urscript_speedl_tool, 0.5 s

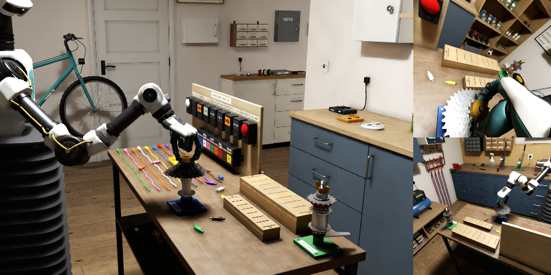R -64 405 1307, 1 100 1, 98 -1 -21, 32, tips 9 24 124, 24 71 125, 7 72 125, -10 40 59, -21 40 53. Base. Camera 581, 0 25 97, 100 -1 0

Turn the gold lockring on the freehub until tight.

speedl(in_tool([-0.002, -0.001, 0.001, 0.00, 0.00, 0.96]), a=5)
rq_move(215)
set_thumb([0.008, 0.003, -0.002])
set_index([0.001, 0.002, 0.000])
set_middle([0.000, 0.000, 0.000])
set_ring([-0.002, 0.001, -0.003])
set_little([-0.001, 0.002, -0.002])
set_base([0.000, 0.000, 0.000])
